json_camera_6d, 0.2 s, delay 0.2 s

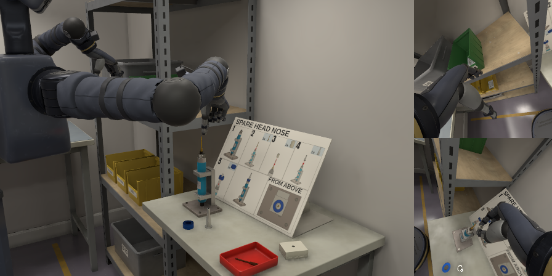R -5 -27 1162, -19 94 28, 23 -24 94, 0, tips 15 35 125, 16 57 126, 6 44 69, -10 41 61, -21 40 55. L -360 -195 1366, 0 97 24, -71 18 -68, 96, tips 15 12 123, 21 -106 124, 4 -106 125, -13 -107 122, -28 -104 102. Base. Camera 532, -1 -97 -25
{"right": {"position": [-0.005, -0.027, 1.162], "rotation": [-0.954, -0.248, 0.168, 0.228, -0.238, 0.944], "gripper": 0.000, "thumb": [0.015, 0.035, 0.125], "index": [0.016, 0.057, 0.126], "middle": [0.006, 0.044, 0.069], "ring": [-0.010, 0.041, 0.061], "little": [-0.021, 0.040, 0.055]}, "left": {"position": [-0.360, -0.195, 1.366], "rotation": [0.706, 0.170, -0.687, -0.708, 0.176, -0.684], "gripper": 0.096, "thumb": [0.015, 0.012, 0.123], "index": [0.021, -0.106, 0.124], "middle": [0.004, -0.106, 0.125], "ring": [-0.013, -0.107, 0.122], "little": [-0.028, -0.104, 0.102]}, "base": [0.000, 0.000, 0.000]}

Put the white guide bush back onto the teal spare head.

{"right": {"position": [-0.017, -0.026, 1.178], "rotation": [-0.953, -0.251, 0.168, 0.229, -0.241, 0.943], "gripper": 0.000, "thumb": [0.016, 0.041, 0.123], "index": [0.017, 0.052, 0.125], "middle": [0.006, 0.044, 0.069], "ring": [-0.010, 0.041, 0.062], "little": [-0.021, 0.040, 0.055]}, "left": {"position": [-0.361, -0.195, 1.366], "rotation": [0.706, 0.169, -0.688, -0.708, 0.176, -0.684], "gripper": 0.096, "thumb": [0.015, 0.012, 0.123], "index": [0.021, -0.106, 0.124], "middle": [0.004, -0.106, 0.125], "ring": [-0.013, -0.107, 0.122], "little": [-0.028, -0.104, 0.102]}, "base": [0.000, 0.000, 0.000]}
